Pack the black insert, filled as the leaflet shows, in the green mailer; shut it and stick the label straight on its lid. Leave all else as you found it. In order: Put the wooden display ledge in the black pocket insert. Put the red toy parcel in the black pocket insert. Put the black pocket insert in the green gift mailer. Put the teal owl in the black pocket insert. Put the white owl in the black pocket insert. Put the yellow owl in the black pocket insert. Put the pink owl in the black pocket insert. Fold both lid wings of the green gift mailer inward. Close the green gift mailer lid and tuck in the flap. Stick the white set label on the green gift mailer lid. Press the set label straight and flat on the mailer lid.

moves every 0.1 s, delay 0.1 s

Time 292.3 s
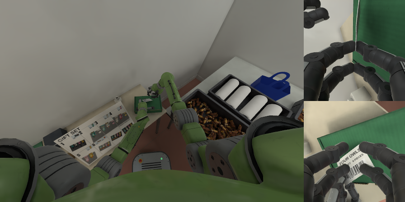C558 R493683380457589515587545482013t518485646i518514646m482515646r482485646e535619295 L474685361492558581503581442000t518506646i518496646m482495646r482505647e447637240 E495558

R481504510514492494500 L477453474485501503500t501484491i499519490
R482504510513493494500 L476447479487500503500i499519490
R483505509513493494500 L475444487489498502500i499519490
R483505509514493494500 L474444497491497501500i499519490
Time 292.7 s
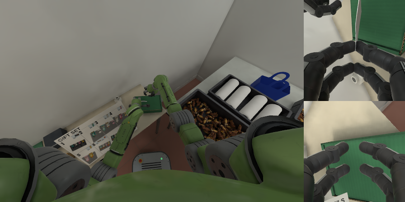C558 R486685385463589527592539499013t518485646i518514646m482515646r482485646e531621295 L465667352490573568499568427000t519506646i518496646m482495646r482505647e447629237 E495558

R482506509514493493500 L471446505493496501500i499519490
R478507511516492492500 L466453516495494500500
R475508512517491490500 L461464524497492498500
R472509513518491489500 L457486530500490496500
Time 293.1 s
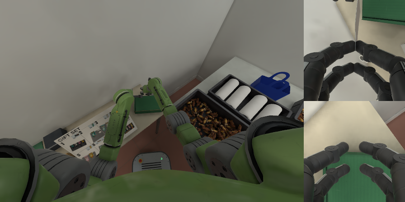C558 R477688390468585541595527517013t518485646i518514646m482515646r482485646e526623294 L452646356487578561504562422000t519506646i518496646m482495646r482505647e448623248 E495558

R470508514519491488500 L458508531503489494500
R471507513518491488500 L467521524506489492500
R475505511515493490500 L478521514508489492500
R485503506509496494500 L490513504507493495500
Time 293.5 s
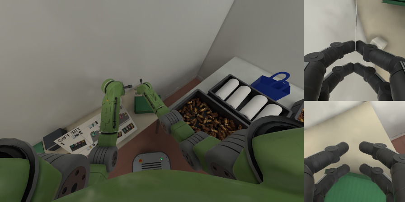C558 R466691396475578557594505534013t518485646i518514646m482515646r482485646e518623295 L437650367485577562522564426000t519506646i518496646m482495646r482505647e447625253 E495558

R494500501 L498504499
hold
R502499498501500500500
hold
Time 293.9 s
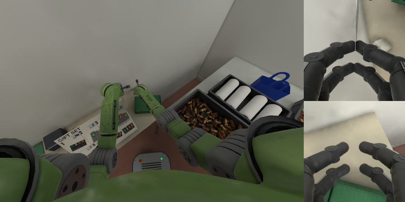C558 R463692397477576561593500536013t518485646i518514646m482515646r482485646e517623296 L435652368485574565527567431000t519506646i518496646m482495646r482505647e447626252 E495558

hold
hold
hold
R501498499
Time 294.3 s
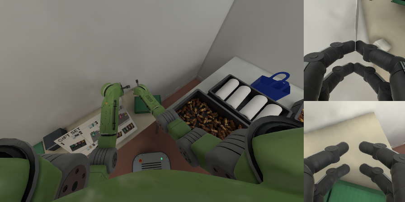C558 R463692397477576561593500536013t518485646i518514646m482515646r482485646e517623295 L435652368485574565527567431000t519506646i518496646m482495646r482505647e447626252 E495558

L501499499
R501498499
hold
hold
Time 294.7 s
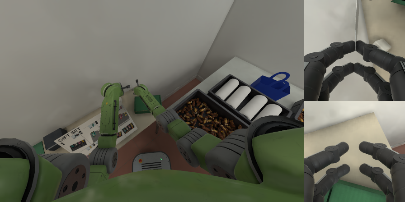C558 R463692397477575561593500536013t518485646i518514646m482515646r482485646e517623296 L435652368485574565527567431000t519506646i518496646m482495646r482505647e447626252 E495558

hold
R501509500
R502518500
R503521500
R502518498
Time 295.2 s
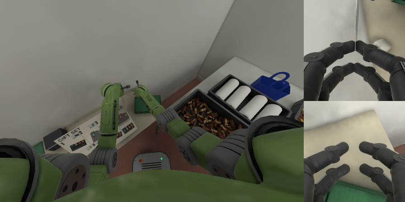C558 R463697398477576561593500536013t518485646i518514646m482515646r482485646e516623298 L435652368485574565527567431000t519506646i518496646m482495646r482505647e447626252 E495558

R502512493
R502505488
R501500483500498500500
R500499481500495500500
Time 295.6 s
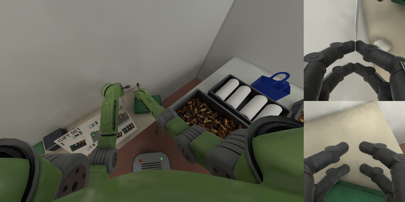C558 R464701395477576561593500536013t518485646i518514646m482515646r482485646e517625294 L435652368485574565527567431000t519506646i518496646m482495646r482505647e447626252 E495558

R500499480500494500500
R500499480500493500500
R499500480500493500500
R499500481500493501500
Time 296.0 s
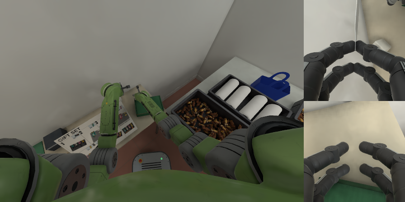C558 R464701387472576559590500544013t518485646i518514646m482515646r482485646e521630287 L435652368485574565527567431000t519506646i518496646m482495646r482505647e447626253 E495558

R499500481500493501500
R500500481500493500500
R499499480500493500500
R499499480500493500500
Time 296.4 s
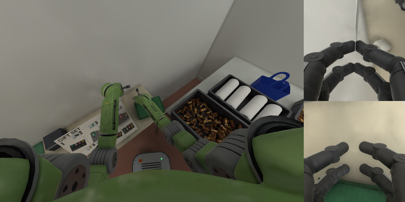C558 R463701379466576556585500553013t518485646i518514646m482515646r482485646e525633281 L435652368485574565527567431000t519506646i518496646m482495646r482505647e447626253 E495558

R499500480500493500500
R499499483500493500500
R500495495
R500489507
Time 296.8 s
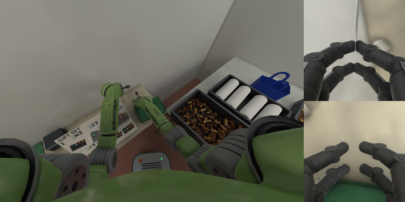C558 R462701372461576552580500561013t518485646i518514646m482515646r482485646e528634277 L435652368485574565527567431000t519506646i518496646m482495646r482505647e447626253 E495558

R500480510
R501475506500499500500
R501481502
hold
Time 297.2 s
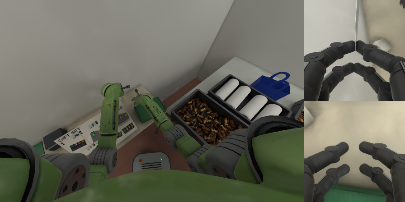C558 R462693375460576552579500561013t518485646i518514646m482515646r482485646e528632278 L435652368485574565527567431000t519506646i518496646m482495646r482505647e447626252 E495558

hold
Lt499484491i501518491
hold
hold
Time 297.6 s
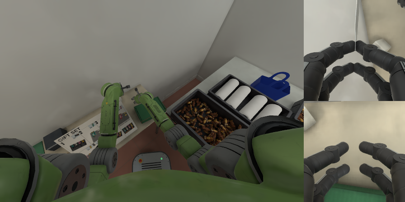C558 R462692375460576552579500561013t518485646i518514646m482515646r482485646e528632278 L435652368485574565527567431000t518506646i518496646m482495646r482505647e447626253 E495558

R518494499493504503500
R538489498486509505500 L503500499
R554485498480512506500 L516503500500505500500
R562485497476514507500 L532507502499510499500
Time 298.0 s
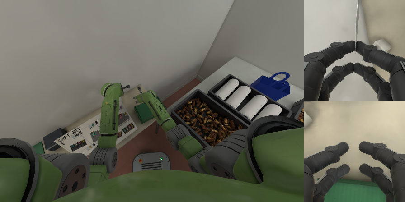C558 R472690375460580545583511554013t518485646i518514646m482515646r482485646e533631278 L436652368485574565527567430000t518506646i518495646m482495646r482505647e448626252 E495558

R566484498474515507500 L546513503500512498500
R567485498473515507500 L553518502501511497500
R567485499473515507500e519483526 L553524496502510496500e503503499
R566486498474515506500 L551528489503510495500
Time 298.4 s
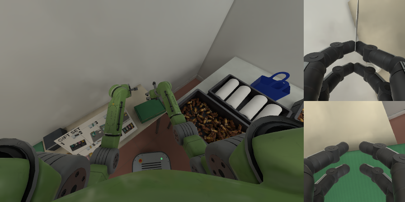C558 R498684374459588523590535527013t518485646i518514646m482515646r482485646e540624285 L455659370498574567517566427000t518506646i518495646m482495646r482505647e449628252 E495558

R559488498476513505500 L547533482505508494500
R547490497480510504500 L544536478505507493500
R528493498488506502500 L543536477506506493500
L545535478507505492500
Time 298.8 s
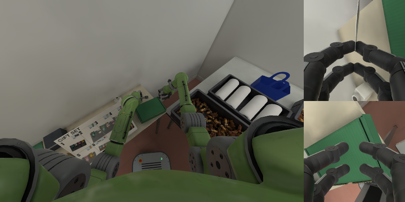C558 R520680373454589503589546499013t518485646i518514646m482515646r482485646e547617294 L475673363511570571515569429000t518506646i518495646m482495646r482505647e448632243 E495558

L548531482508503491500
L550527488509502491500
L547521493510500492500
L540515496509499492500
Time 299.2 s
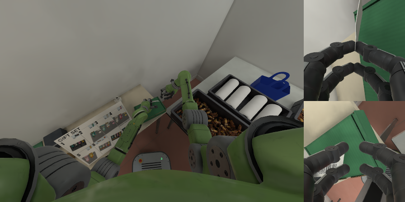C558 R521680373455589501589545498013t518485646i518514646m482515646r482485646e547617295 L496685358520560578520575437000t518506646i518495646m482495646r482505647e448637242 E495558

L524507498506500495500
L509502498503500498500
L500500498501500499500
L499499499
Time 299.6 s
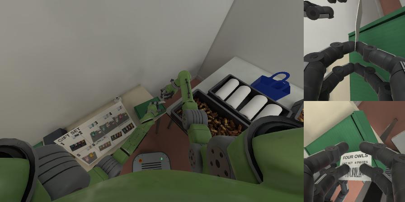C558 R521680373455589501589545498013t518485646i518514646m482515646r482485646e547617295 L504688357522553582525578443000t518506646i518495646m482495646r482505647e448639242 E495558

L499499499
hold
hold
R500500499
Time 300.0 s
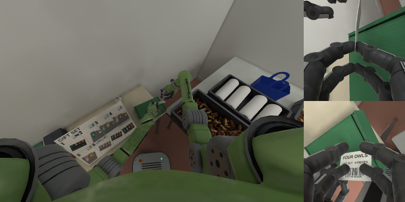C558 R521680373455589501589545498013t518485646i518514646m482515646r482485646e547617295 L504688357523553582525578443000t518506646i518495646m482495646r482505647e449639242 E495558

hold
R499500499
hold
hold
hold
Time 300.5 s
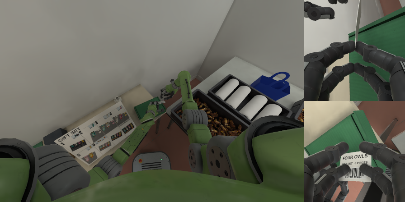C558 R521680373455589501589545498013t518485646i518514646m482515646r482485646e547617295 L504688357523553582525578443000t518506646i518495646m482495646r482505647e449639242 E495558

B498500505
B494500519
B489501537
B485501550
B484501552
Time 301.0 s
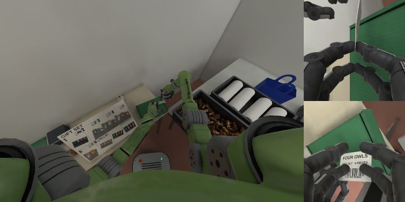C558 R521680372454589501589546498013t518485646i518514646m482515646r482485646e545617294 L503688357523553582525578443000t518506646i518495646m482495646r482505647e447639239 E495558

B487500543
B493500525
R502501502
hold
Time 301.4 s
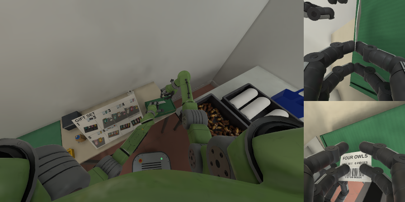C558 R521680374455589502589545498013t518485646i518514646m482515646r482485646e548617298 L504687358523552582526578443000t518506646i518495646m482495646r482505647e450639245 E495558

hold
hold
hold
hold
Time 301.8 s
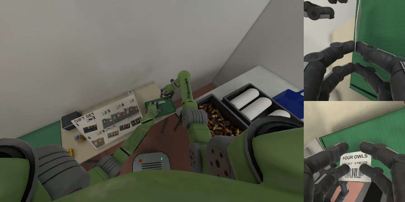C558 R521680373455589501589545498013t518485646i518514646m482515646r482485646e546617294 L504688357523553582525578443000t518506646i518495646m482495646r482505647e448639241 E495558

Lt501484491i499518491
Li499518491
Li499518491
Li499518491
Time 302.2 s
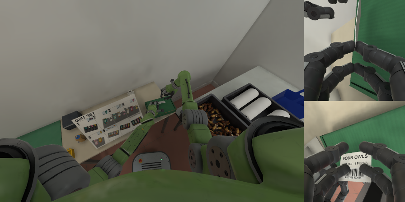C558 R521680373455589501589545498013t518485646i518514646m482515646r482485646e547617296 L504688358523553582525578443000t518506646i518495646m482495646r482505647e449639243 E495558

R499500498 L500500499i499518491
R497504493 L500502498500499500500i499519491
R496508489 L500504498500497499500i499519491
R495510488 L500506498500497499500i499519490
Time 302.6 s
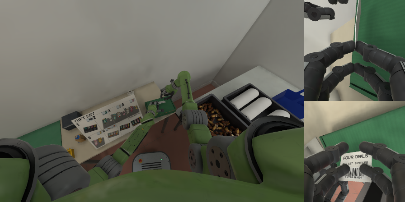C558 R521682372455589501589545498013t518485646i518514646m482515646r482485646e547618293 L504689357522553582526578443000t519506646i518495646m482495646r482505647e449639242 E495558

R495510489 L500507499500497500500i499519490
R496511491 L500510499500497500500i499519490
R497511494 L501511499500497500500i499519490
R499510497 L500511499i499519490
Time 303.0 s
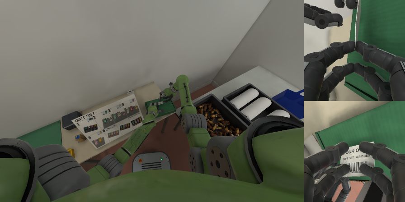C558 R519686368455589501589545498013t518485646i518514646m482515646r482485646e546621290 L504692357519553583529578444000t519506646i518495646m482495646r482505647e450640244 E495558

R499509498 L499510499499502503500i499519490
R500508499 L499508500496507510500i499519490
R500507498 L500504501494510515500i499519490
R500504499500500500500 L499501501495508511500i499519490
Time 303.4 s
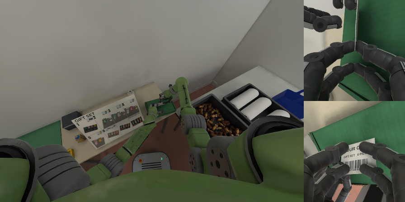C558 R519690368455589501589545498013t518485646i518514646m482515646r482485646e546622291 L504697357518557580519578440000t519506646i518495646m482495646r482505647e451639246 E495558

Li499519490
L500500499i499519490
hold
hold
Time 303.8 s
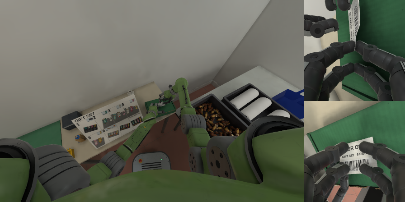C558 R519691368455589501589545498013t518485646i518514646m482515646r482485646e546622291 L504697358518561577511577437000t519506646i518495646m482495646r482505647e452639247 E495558

hold
L499499499
R499499498 L498499499
hold
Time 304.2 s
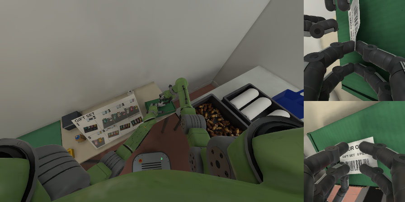C558 R519691368455589501589545498013t518485646i518514646m482515646r482485646e546622291 L504697358518561577511577437000t519506646i518495646m482495646r482505647e452639247 E495558

hold
hold
R496502511
R493505521
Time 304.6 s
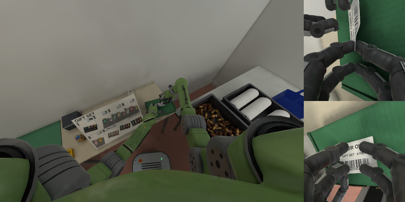C558 R518691369455589501589545498013t518485646i518514646m482515646r482485646e546622293 L504697358518561577511577437000t519506646i518495646m482495646r482505647e452639247 E495558

R494508518
R497510507
R499511499
R500510498 L500499498
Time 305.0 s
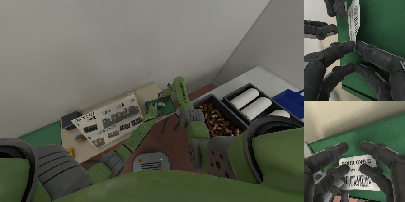C558 R517696373455589501589545498013t518485646i518514646m482515646r482485646e545621298 L504697357518561577511577437000t519506646i518495646m482495646r482505647e452639246 E495558

R500510498
R499511499
R499512499
R499513499
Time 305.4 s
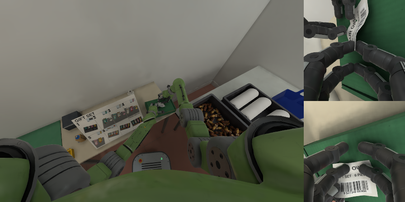C558 R517699375455589502589545498009t518485646i518511644m482511645r482485646e545621300 L504697358518561577511577437000t519506646i518495646m482495646r482505647e452639247 E495558

Ri500505502m500504502
R498510497i500508504m500507504
R497509497i500511505m500510505 L499500500500500500500
Ri500512505m500511505
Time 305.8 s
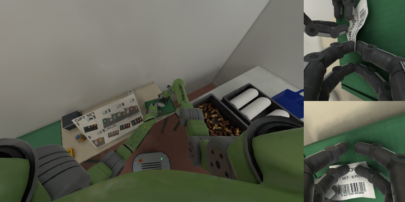C558 R517700375455589502589545498006t518485646i518508643m482508643r482485646e545622301 L503697359518561577511577437000t519506646i518495646m482495646r482505647e452639248 E495558

Ri500514506m500513506
Ri500515506m500514506 Lt500488494i499514493m500518491r500482491
Ri500517507m500516506r500501500 L499499501t500496498i500505498m500506497r500494497
Ri500518507m500517506 L499498502t500501500i500499500m500499500r500501500
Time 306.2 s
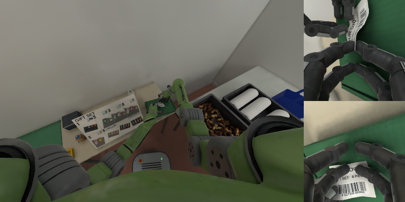C558 R517700375455589502589545498007t518485646i518509644m482509644r482485646e545622301 L503697359517561577511577437000t519507646i518495646m482494647r482505647e452639248 E495558

Ri500519507m500518507 L499497502t500501500i500499500m500499500
Ri500520506m500519506 L499498502t500502500i500498500m500498500r500501500
Ri500521506m500519506 L499498503i500497500m500498500r500502500
Ri500521506m500520506r500499500 Lt500505500i500493500m500494500r500507500
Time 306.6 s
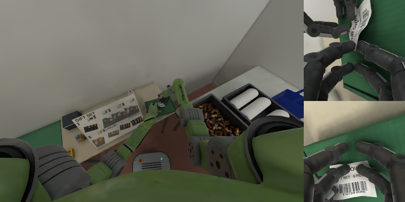C558 R517699376455589502589545498009t518485646i518510645m482511645r482486646e545622301 L504696360518561577511577437001t519510646i518493646m482492647r482507647e452638249 E495558

Ri500522506m500521506 L499499502t500509500i500491500m500492500r500509500
Ri500523506m500522506 Lt500509500
Ri500523506m500522506 Lt500508500
Ri500524506m500523506
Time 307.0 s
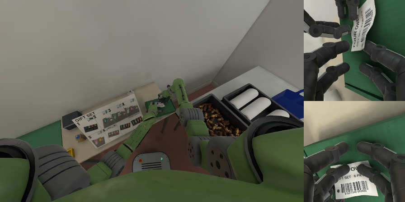C558 R517699376455589502589545498010t518485646i518512646m482512646r482485646e545621301 L503695360518561577511577437019t519520647i518485646m482484647r482516647e452638249 E495558

Ri500524506m500523506
Ri500525506m500524506 Lt500500499
Lt500499499
Ri500526505m500525505 Lt500498499
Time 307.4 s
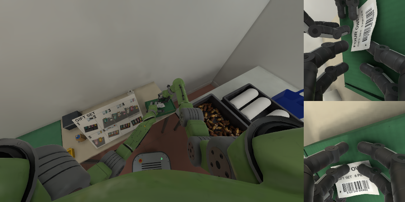C558 R517699376455589502589545498011t518485646i518512646m482512646r482485646e545621301 L503695360518561578511577437022t519522646i518484646m482484647r482516647e452638249 E495558

Lt500497500
Ri500527505m500526505 L499501500t499497500
L498501499t499497500
Ri500527505m500526505 L498501499t499497500
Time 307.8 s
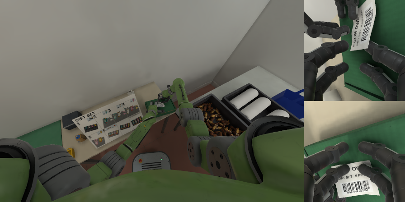C558 R517699376455589502589545498012t518485646i518513646m482513646r482485646e545621301 L503696359518561578511577437020t518520647i518484646m482484647r482516647e452638249 E495558

L498500499t500496499
L498500499
Ri500528505m500527505 L497500498t500496499
L497500498
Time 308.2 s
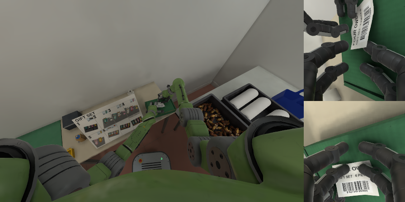C558 R516699376455589502589545498012t518485646i518513646m482513646r482485646e545621301 L502696359517561578511577437019t518519647i518484646m482484647r482516647e451638248 E495558

L497500498
Ri500529506m500528505 L497500498
L496500497
L496500497t500496498
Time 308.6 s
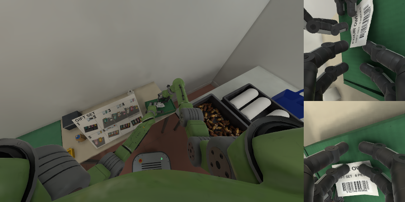C558 R516699376455589502589545498012t518485646i518514646m482514646r482485646e545621301 L502695358517561578511577437018t518518647i518484646m482484647r482516647e451638247 E495558

Ri500529505m500529505 L497500497
Ri500530505 L497500498t500497498
L497500497t500499499
L498499499t500501500
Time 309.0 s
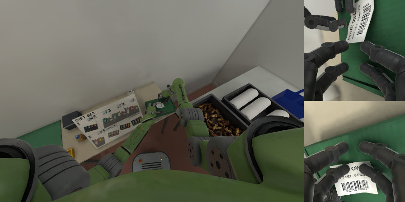C558 R517698376455589503589545498014t518485646i518515646m482515646r482485646e546621302 L500695357518561577511577437015t519515646i518484646m482484647r482516647e450638246 E495558

Ri500529505 L499500500t500501501
L500501501
L499501501
L499501500
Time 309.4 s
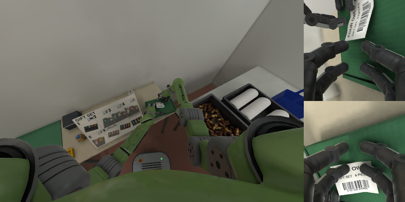C558 R516698376455589503589545498014t518485647i518515646m482515646r482485646e546621301 L500695356518561577511577437016t519516647i518484646m482484647r482516647e449638245 E495558

L499501500
L499501500
L498500500
L498500499
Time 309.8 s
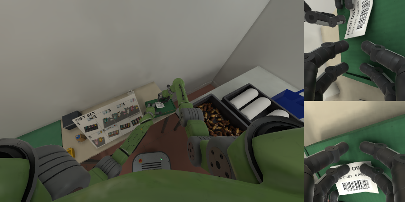C558 R517698376455589503589545498014t518485647i518515646m482515646r482485646e546621302 L499695355518561577511577437016t519516647i518484646m482484647r482516647e449638243 E495558

L497499498
L495499496
L493498495
L492497494
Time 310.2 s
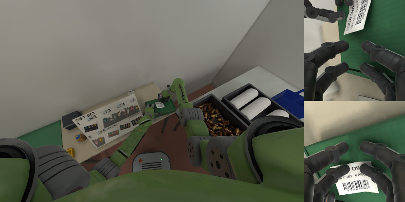C558 R516698376455589502589545498014t518485647i518515646m482515646r482485646e546621302 L496694353518561577511577437016t519516647i518484646m482484647r482516647e447638241 E495558

L493498495
L497499498
Ri500528506
hold
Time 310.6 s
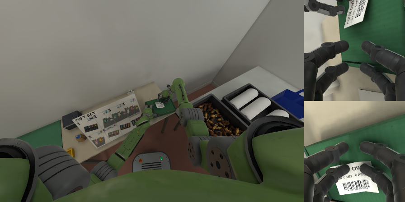C558 R517698376455589503589545498014t518485647i518515647m482515647r482485646e546621302 L494692351518561577511577437016t519516647i518484646m482484647r482516647e446637238 E495558

Rm500527505
Ri500528505
hold
L502503504
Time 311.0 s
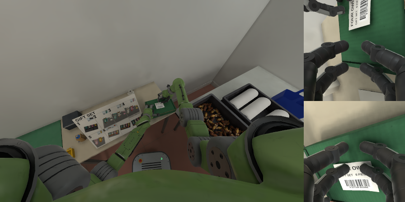C558 R517698376455589503589545498014t518485647i518515647m482515647r482485646e546621301 L494692351518561578511577437016t519516647i518484646m482484647r482516647e446637238 E495558

L502504505
hold
L501502503
Rm500526505
hold
R502515497 L501500502
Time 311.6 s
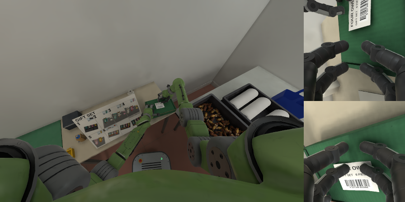C558 R517698376455589503589545498014t518485647i518515647m482515647r482485646e546621301 L495693351518561578511577437016t519516647i518484646m482484647r482516647e446638239 E495558

R502508497 L501493498
R502499497 L501484494
R502492497 L501479492
R502489494i500521502m500519502 L501478490
